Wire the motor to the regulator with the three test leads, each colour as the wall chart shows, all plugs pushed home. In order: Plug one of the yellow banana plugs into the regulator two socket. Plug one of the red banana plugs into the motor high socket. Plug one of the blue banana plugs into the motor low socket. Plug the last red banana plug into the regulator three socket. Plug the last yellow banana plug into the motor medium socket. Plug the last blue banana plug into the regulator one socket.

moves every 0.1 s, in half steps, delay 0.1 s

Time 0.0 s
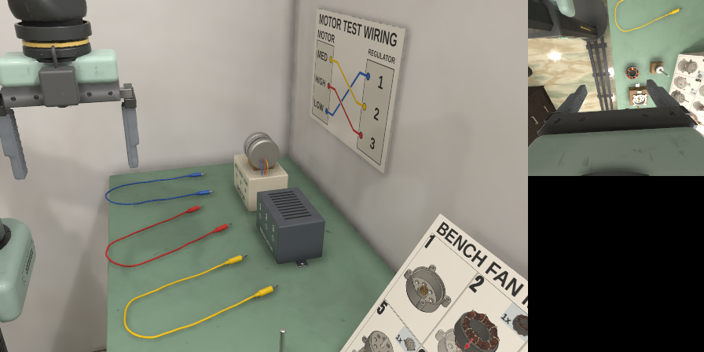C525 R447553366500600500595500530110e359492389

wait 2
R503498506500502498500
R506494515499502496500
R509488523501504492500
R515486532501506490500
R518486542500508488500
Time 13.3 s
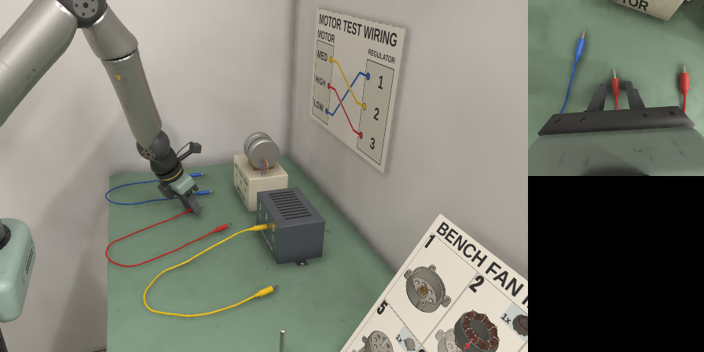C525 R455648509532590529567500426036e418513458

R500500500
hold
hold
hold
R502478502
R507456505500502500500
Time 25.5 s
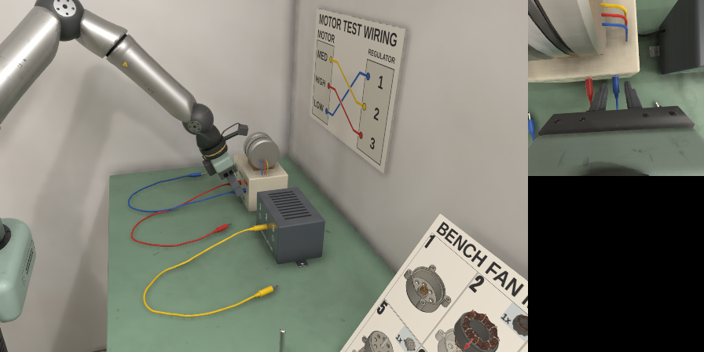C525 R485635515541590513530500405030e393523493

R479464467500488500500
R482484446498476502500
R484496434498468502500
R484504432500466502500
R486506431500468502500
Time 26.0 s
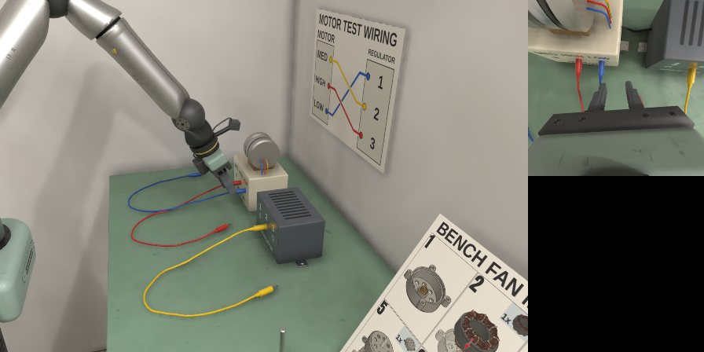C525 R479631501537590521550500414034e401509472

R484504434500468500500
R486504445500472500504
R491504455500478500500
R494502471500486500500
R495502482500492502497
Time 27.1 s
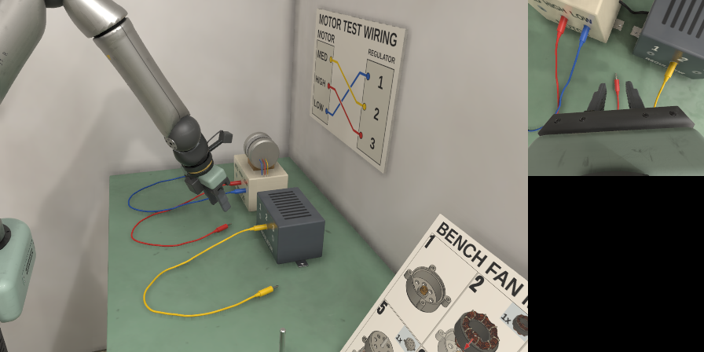C525 R476632486530591530570500428035e410504451

R500554498
R502562498
R500552498
R500540498
R502528500
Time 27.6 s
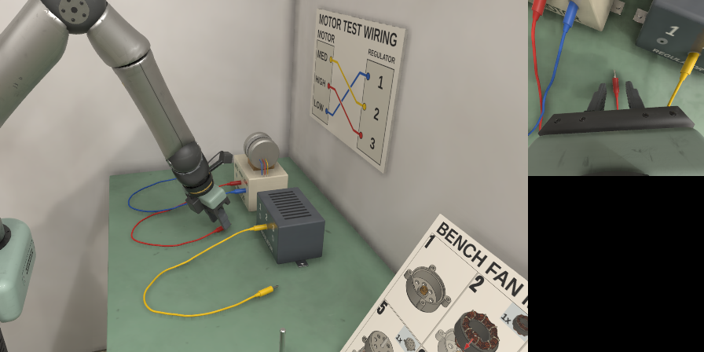C525 R476645485530591529570500428035e424513437

R501516504
hold
hold
R498500500500500500465
hold
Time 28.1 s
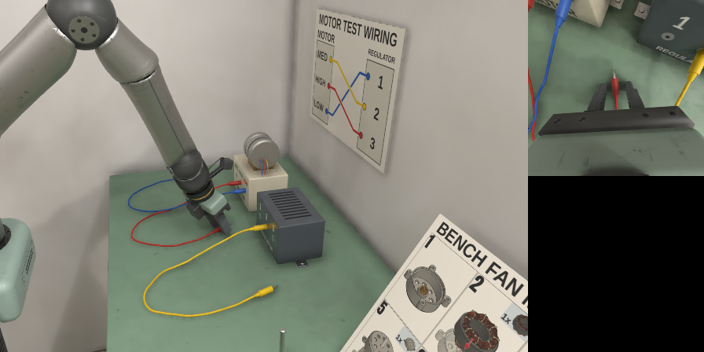C525 R476648486530591530570500428028e430518430

R500500500
hold
hold
hold
R500480500
R500460498
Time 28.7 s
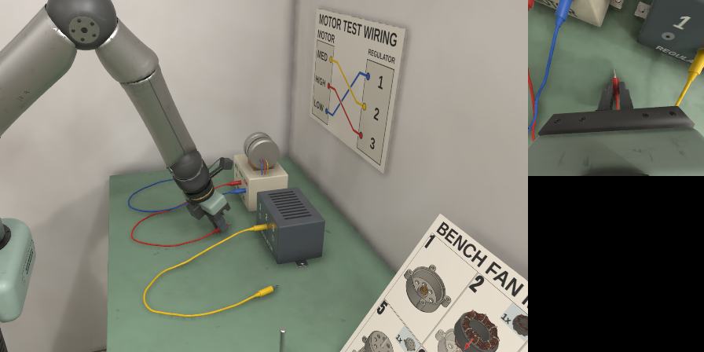C525 R476648485530591530570500428011e430518430

R502444498
R507432493500502500500
R510428486498506500500
R525454462498518500500
R544484441500530500500
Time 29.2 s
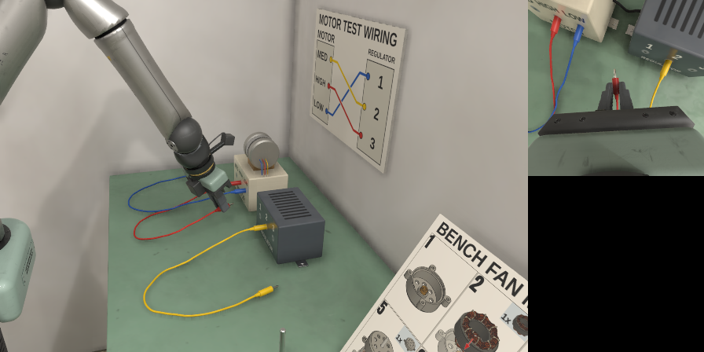C525 R479630481532591527565500424011e409504451

R554498427500534500500
R554502424500536500500
R554504424500536498500
R552506426500532498500
R538516444500524500500
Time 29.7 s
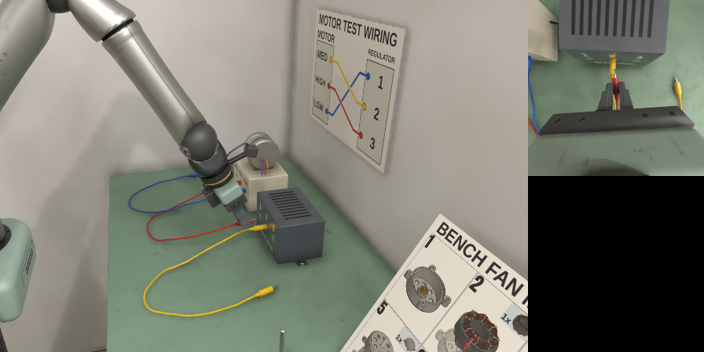C525 R494631460540590516537500407011e414507451

R523528466498516500500
R512530484
R503524495500502500500
R500512498
hold
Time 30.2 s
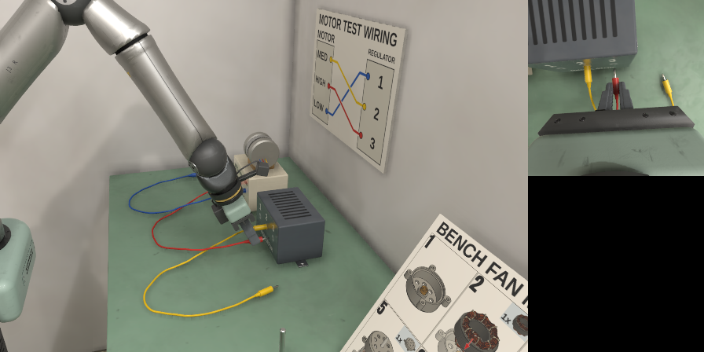C525 R497637456540591512530500404011e419511449

R498500502
hold
hold
hold
R504500501500500498500
R508500503501500496500
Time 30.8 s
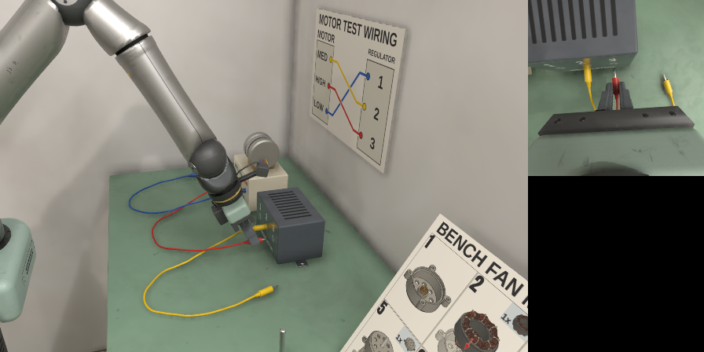C525 R497637456541590513530500405011e419511449

R513500504
R515498506
R517500508
R517500506
R519498505
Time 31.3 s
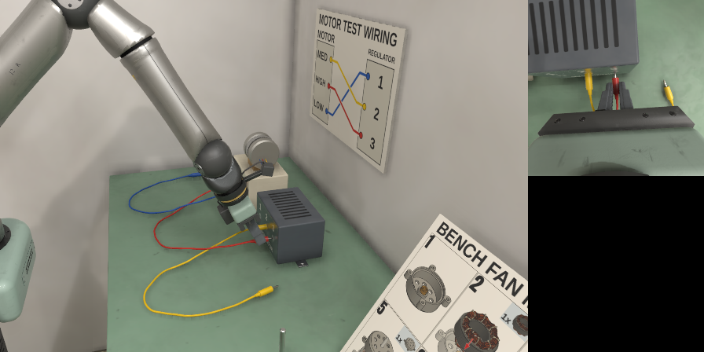C525 R501637457542590513530500405011e421513451

R519498505
R519498505
R519500505
hold
hold
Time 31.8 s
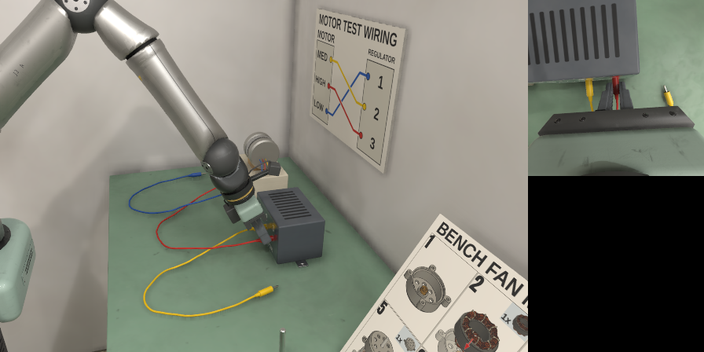C525 R503637458541590513530500405011e421515453

R504498501
R498498498
R496498499
hold
hold
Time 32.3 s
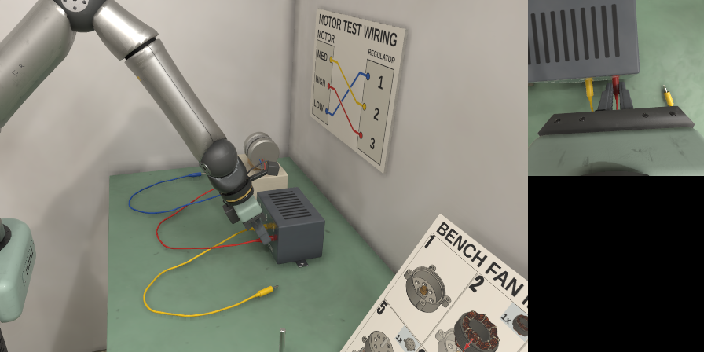C525 R503637458542590513530500405011e421514451

R496500499500500500519
hold
hold
hold
hold
hold
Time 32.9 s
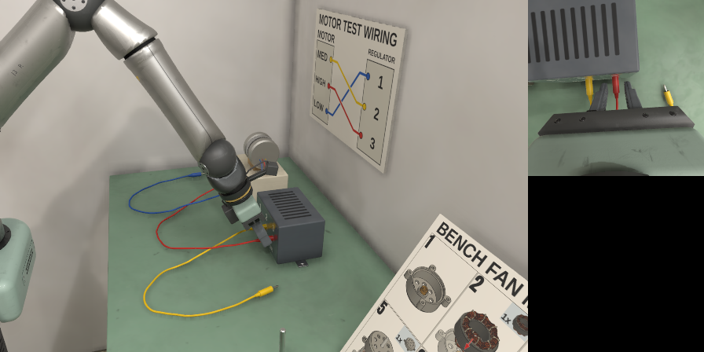C525 R503637458542590513530500405030e421514451

R491476495
R486454484500498500505
R491462451500490500500
R503486421498478502500e508490444
R508502404498474502500e521502436
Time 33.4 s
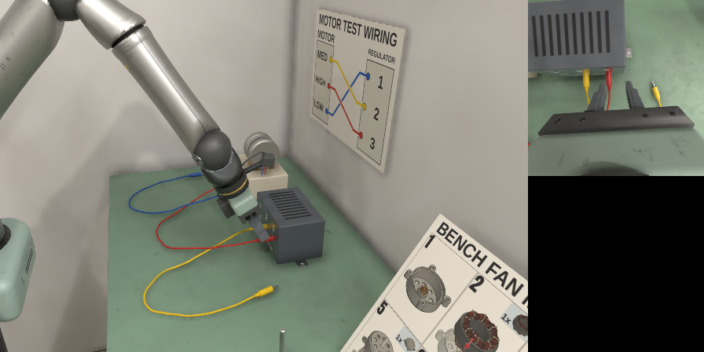C525 R501630448541590516538500407035e418509445

R507506410500474502500
R509506422500478502500
R507506436500484502500
R504504459500490500500
R502502475500494500500
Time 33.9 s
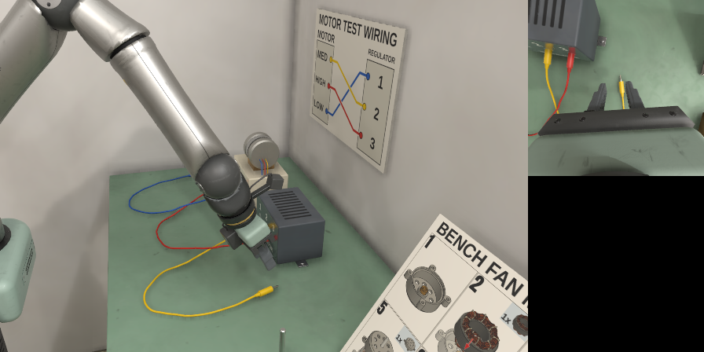C525 R503632428536590523554500416035e424511431

R501502490
hold
hold
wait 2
R500526500
R500554500
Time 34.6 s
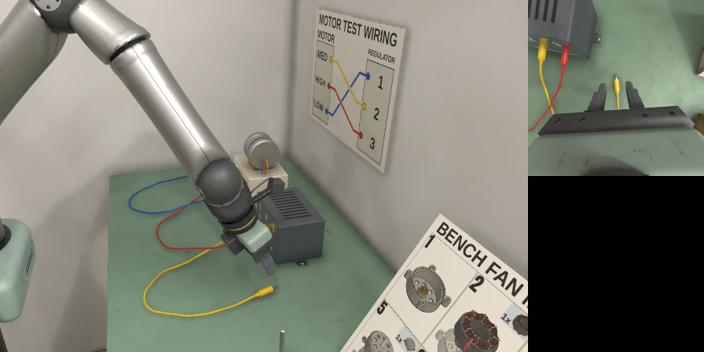C525 R503634427535591524555500417035e425513430

R500564498
R500556500
R500542500
R500528500
R500514500
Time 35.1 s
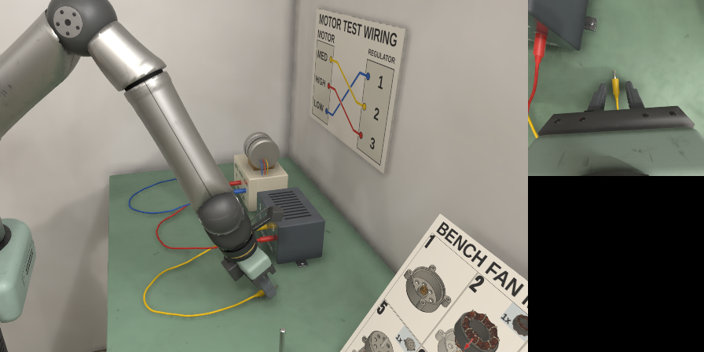C525 R503647427535591524555500416035e431519426

R500504500
hold
R500498500500498500465
hold
R500500500
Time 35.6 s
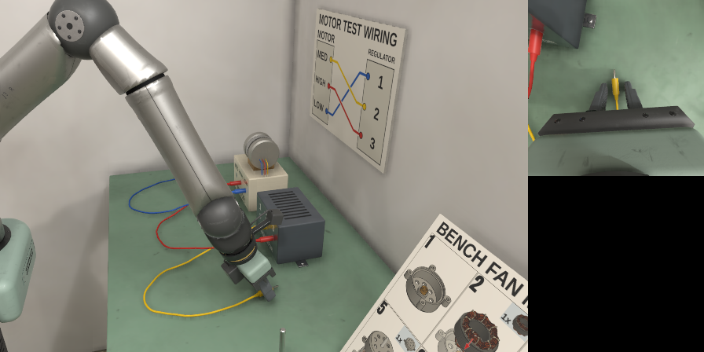C525 R503648427535591524556500417011e432520425

hold
hold
hold
R500472500
R500440502
R496420513500502500500
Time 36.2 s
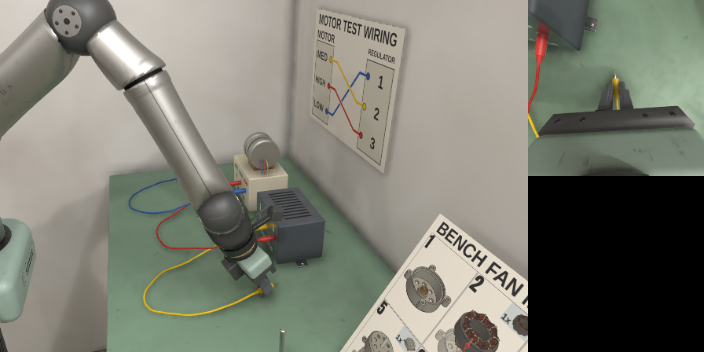C525 R503644427535590524556500417011e431519426

R492418527
R482446559498504500500
R474482589500506500500
R474498601500508500500
R472500599500508500500
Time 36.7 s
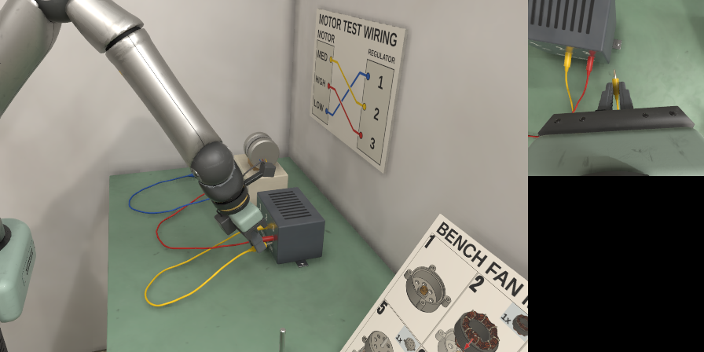C525 R499630442536590522552500415011e420508436

R470502601500508500500
R473502603500508500500
R472500601500508500500
R470500601500506500500
R470502601500506500500
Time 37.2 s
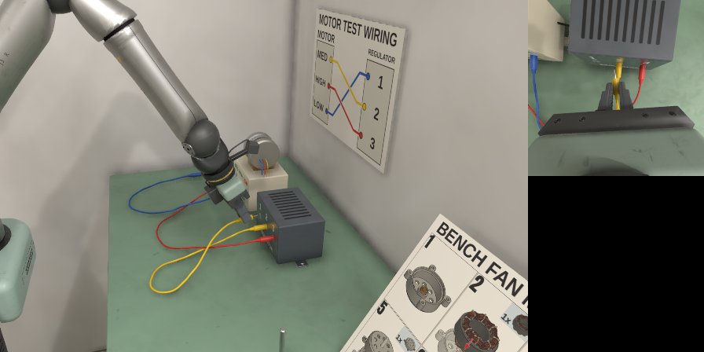C525 R491630471538590519545500411011e412507452

R472502601500508500500
R473500603500508500500
R473500603500508500500
R470502601500508500500
R470502601500508500500e438536590
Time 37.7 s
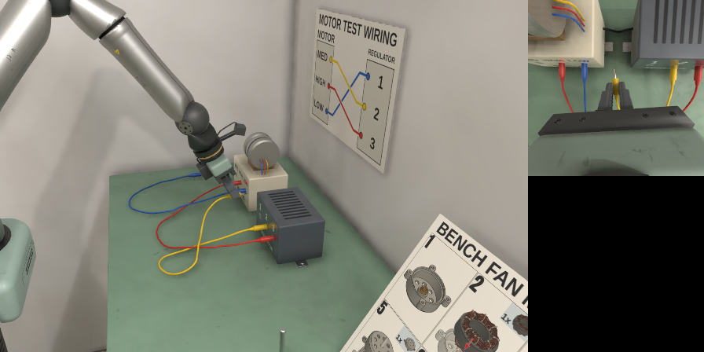C525 R482630502539591516538500408011e397512479

R472502601500508500500e436542586
R472502601500506500500e436546576
R472500599500506500500e439548567
R472502597500508498500
R479516578500506498500
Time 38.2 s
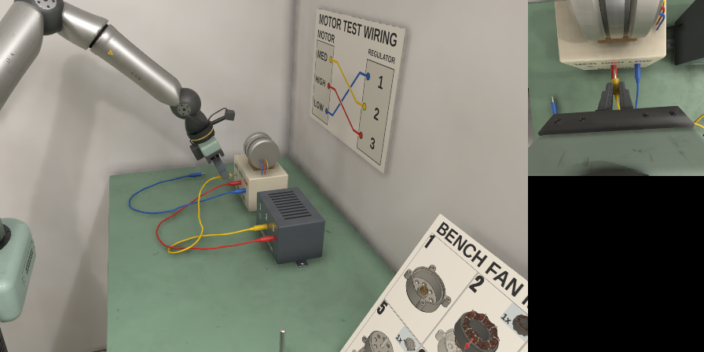C525 R474631530540591513531500405011e380525500

R486528555500504500500
R494528527
R497524510
R500514500502500500500
R500506498
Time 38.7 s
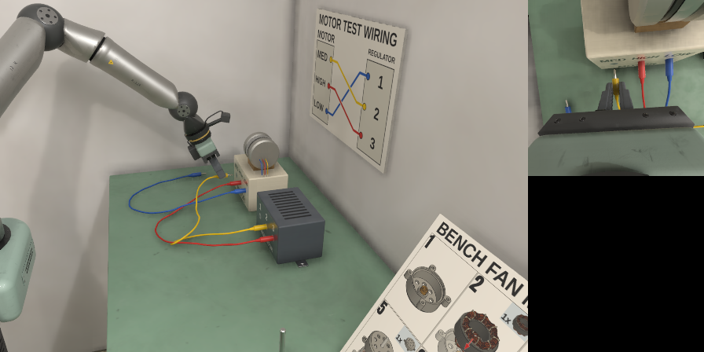C525 R472637537541591512530500404011e378532505

hold
hold
hold
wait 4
R507500503
R511500506498500502500
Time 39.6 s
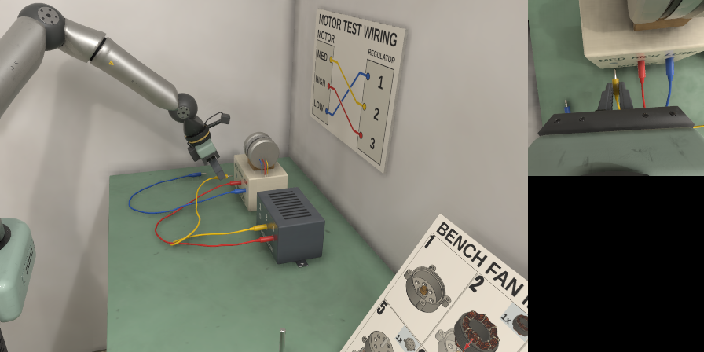C525 R472637537541590513530500404011e379532505

R513500506
R515500506
R517500504
R517500506
R517500506
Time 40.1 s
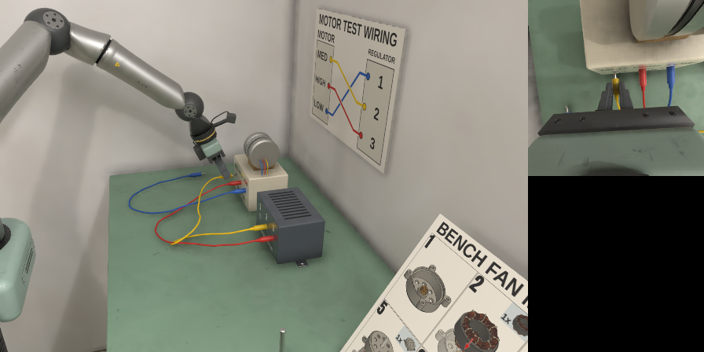C525 R476637539539591512530500404011e381535506

R519500507
R519500505502500498500
R519500507
hold
hold
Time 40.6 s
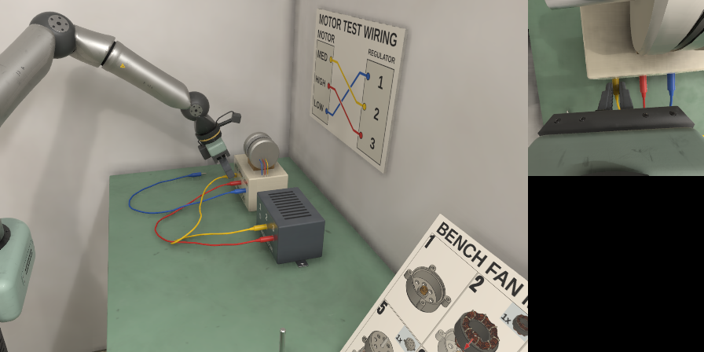C525 R479637539539591512529500404011e383537506

R504500501
R498500500
R496500499
hold
hold
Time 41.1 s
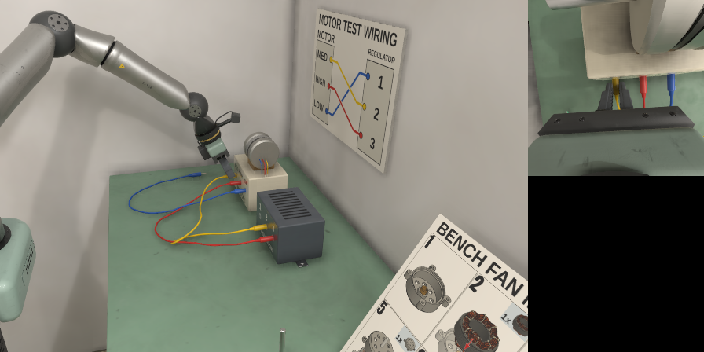C525 R479637539540591512530500404011e383536506

R496500499500500502519
hold
hold
hold
hold
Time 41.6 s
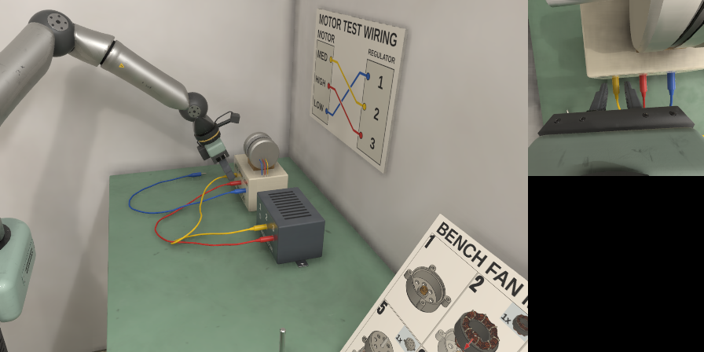C525 R478637539540591513530500404030e383535506

hold
R492478499
R482460501500500500505
R460462518500498500500
R443480541498496500500
R433494556498496500500
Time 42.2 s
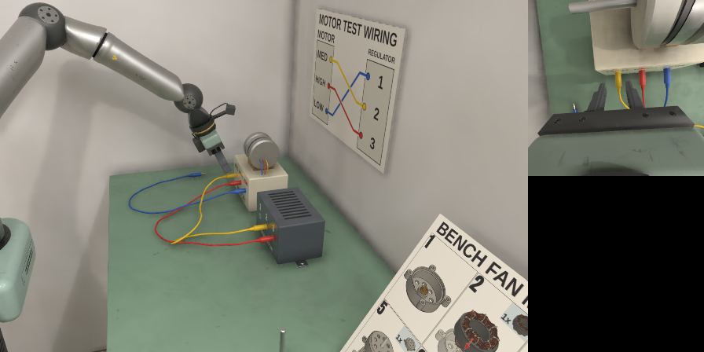C525 R472630542540591513531501405035e374531505

R434504560500496498500e442518519
R438508558500496498500e446520518
R441506555500496500500e456518515
R452506545500496500500e465514509
R461506536502496500500e473512506
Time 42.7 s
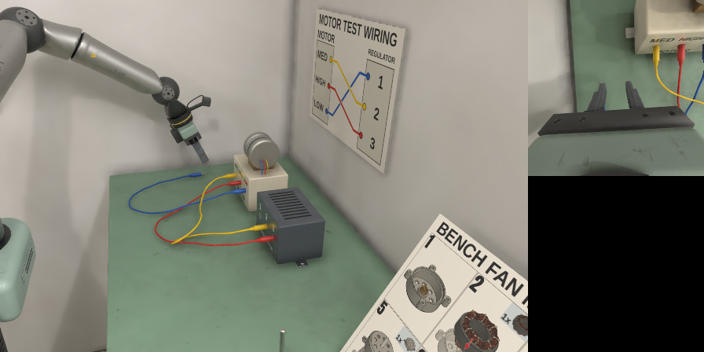C525 R454631558540591514535500406035e361536509

R473504524
R486502514500498500500
R493500507
hold
hold
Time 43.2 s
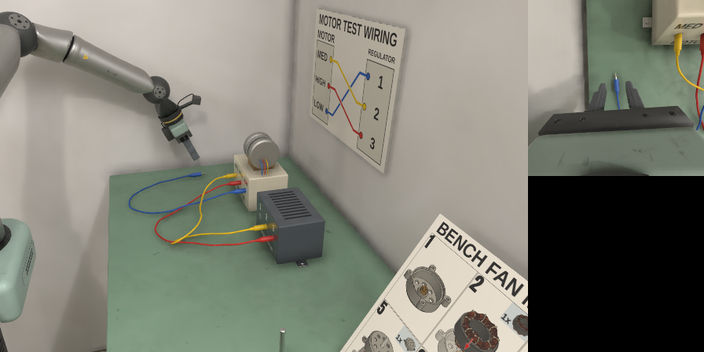C525 R449632563540591515536500407035e358537510

hold
hold
R502528500
R502554500
R502562500
R500554500
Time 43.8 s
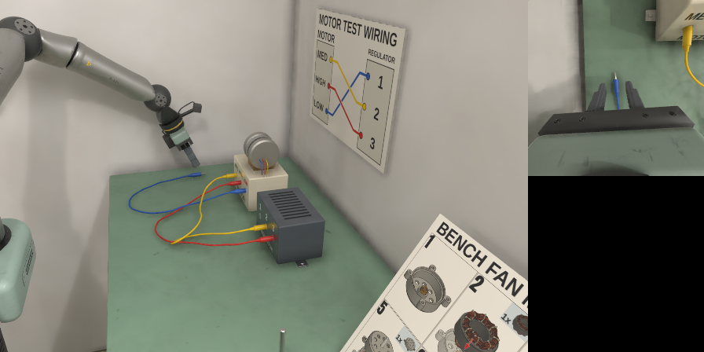C525 R449641562540591515536500407035e360541512

R500542500
R500530500
R498514500
hold
hold
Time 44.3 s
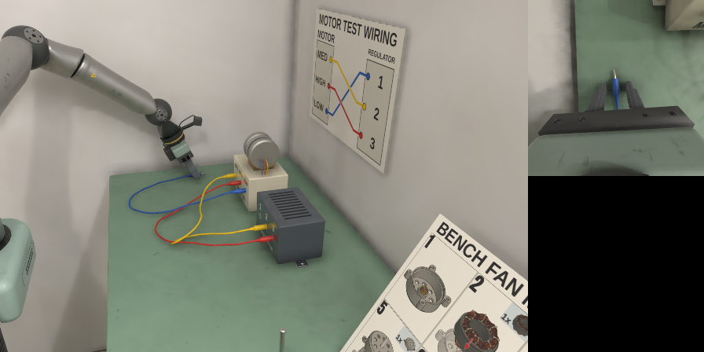C525 R449648563540591515536500407035e362545514

R500500500500500500465
hold
hold
hold
hold
hold
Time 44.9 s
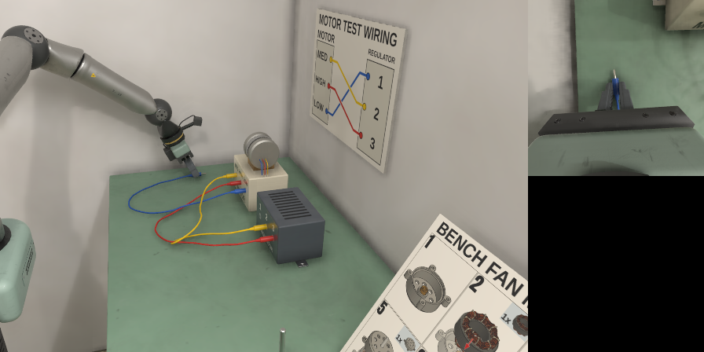C525 R449648563540591515536500407011e362545514

R500472500
R502442498
R505420489
R512418474
R528444443e506452475
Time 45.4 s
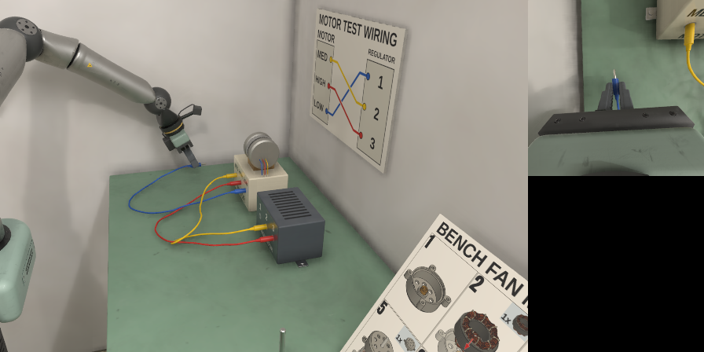C525 R450635561540590516537500407011e360535509

R541480417500502500500e527458474
R547498406500504500500
R547500404
R547502404498502500500
R547502404498504500500
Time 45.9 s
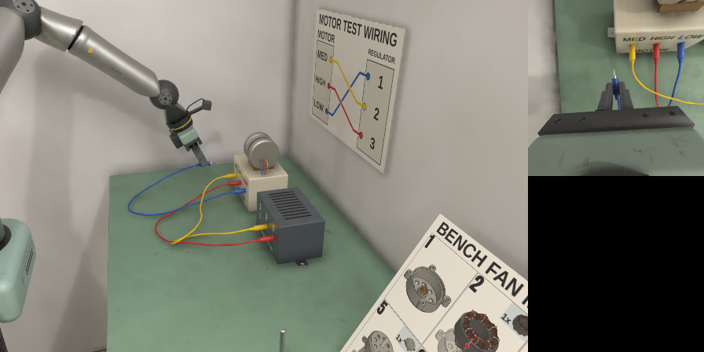C525 R460630540540590515535500406011e368525502

R547502404
R547502404500502502500
R546500402500504502500
R546500402
R547500404500502500500e561478447
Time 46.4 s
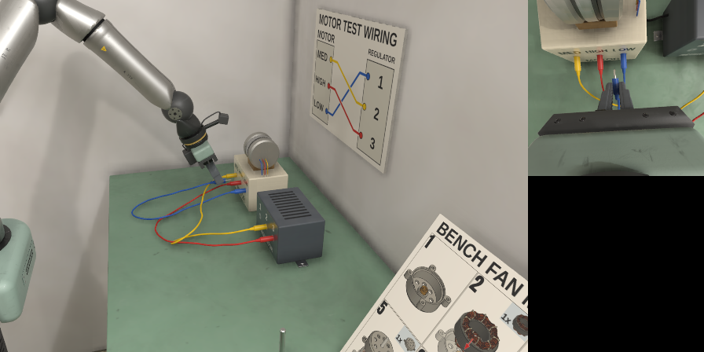C525 R474630513540591514532500405011e386515489

R547502406500502500500e559482445
R545502407500502500500e558484441
R545502409500502500500e554488442
R536514426500502500500e551498450
R525526450500502500500
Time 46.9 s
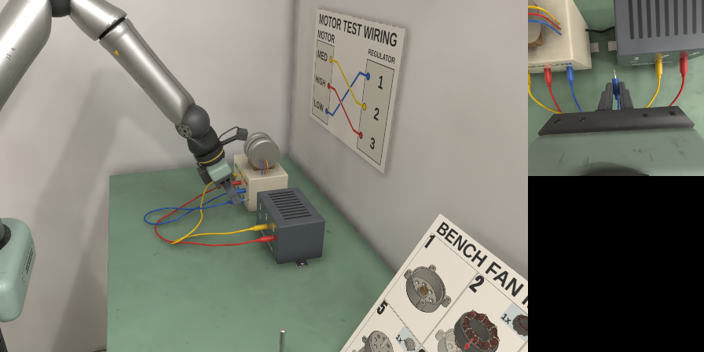C525 R488631485540591513530500405011e405511470

R512530474
R505524491
R500514498
hold
hold
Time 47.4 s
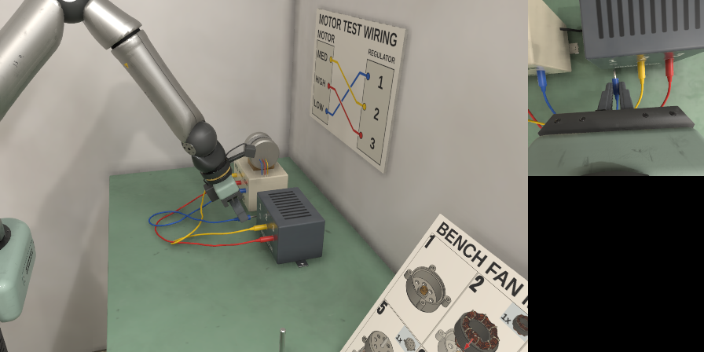C525 R490637480540591512529500404011e411512466

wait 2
R505500503
R511500505500502500500
R513500504
R515500506
R517500506
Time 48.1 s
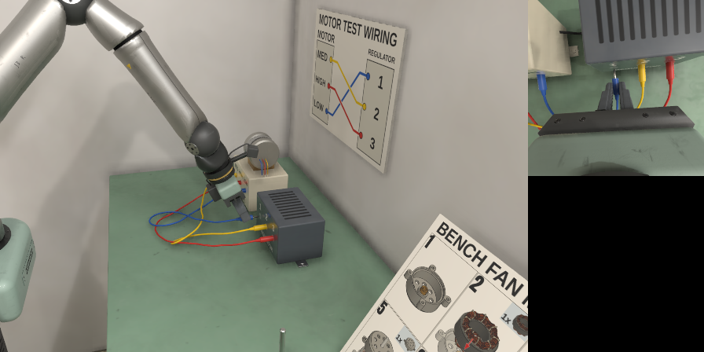C525 R492637481540591512528500404011e411514469

R517500506
R517500506
R519500505
R519500505
R519500505
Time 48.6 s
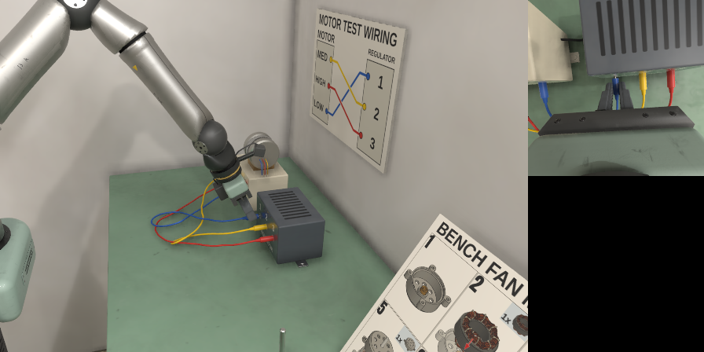C525 R495637482539591512529500404011e412517472

R515500504
hold
hold
R504500501
R498500498
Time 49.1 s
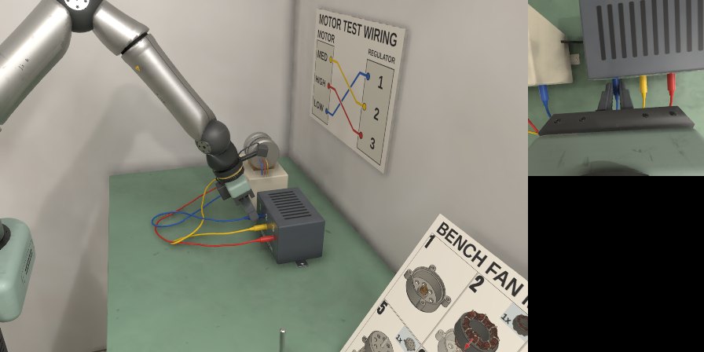C525 R496637482539591512529500404011e412517472

hold
hold
R496500499500500500519
hold
R498498498
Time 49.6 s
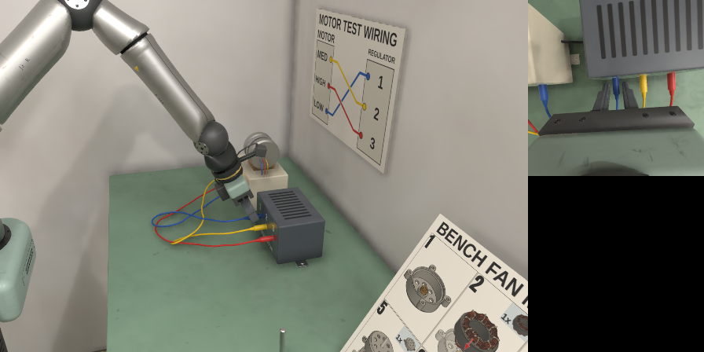C525 R496637482540591512529500404030e412516470

hold
hold
hold
R492476497
R481448495500500500508
R466426491
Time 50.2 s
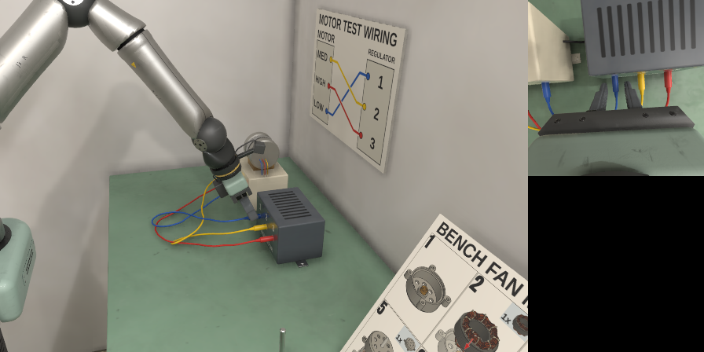C525 R494631481541591512529500404039e408512470

R458418488500500500512
R449418485
R445424484498500500507
R453434485
R462448489
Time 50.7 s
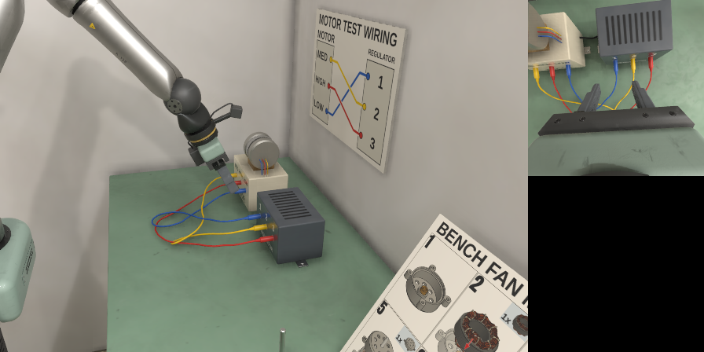C525 R482612478541590512529500404058e391501466

R475466492
R485480494
R493492497
R498498500500500502505
hold
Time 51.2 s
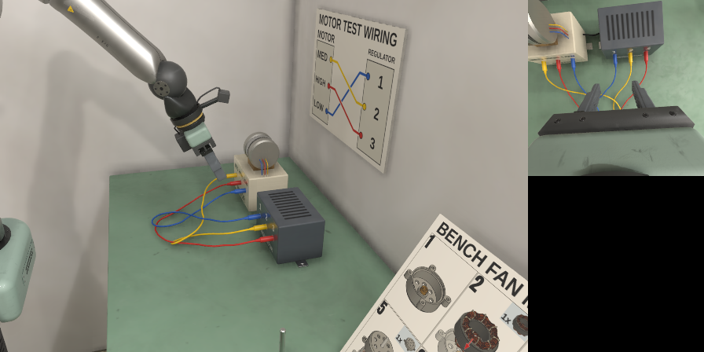C525 R476605476540591512529500404062e382496462

hold
hold
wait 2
R500500500500500500503
hold
R500500500500500500494
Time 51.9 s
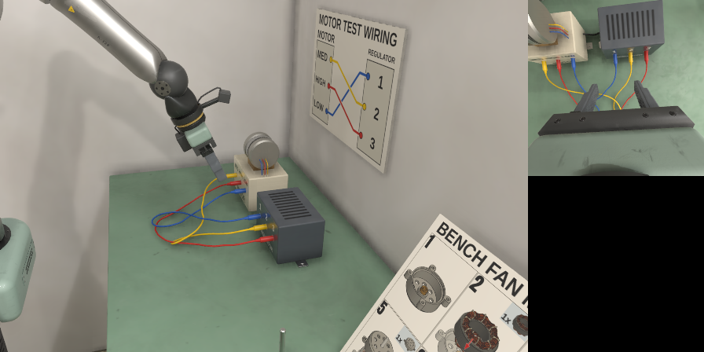C525 R477605476540591512529500404066e382496462

hold
hold
hold
hold
hold
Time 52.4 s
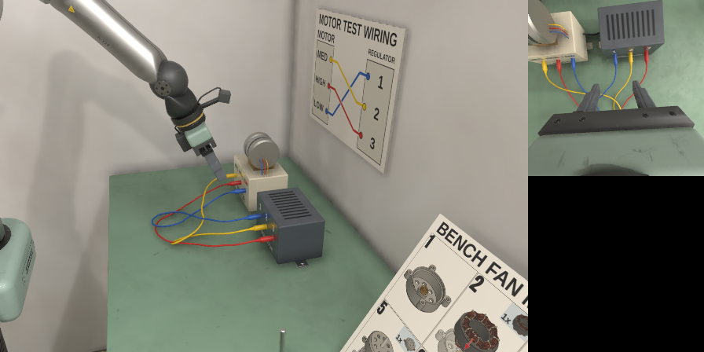C525 R477605476540591512529500404060e382496462

hold
hold
hold
